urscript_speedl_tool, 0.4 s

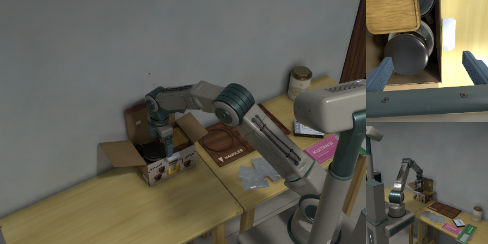R -118 1287 1210, 0 100 1, 51 1 -86, 103. Base. Camera 2214, -2 70 72, 100 3 0

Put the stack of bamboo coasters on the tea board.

speedl(in_tool([0.145, -0.087, 0.042, 0.00, 0.00, 0.00]), a=5)
rq_move(16)
set_base([0.000, 0.000, 0.000])
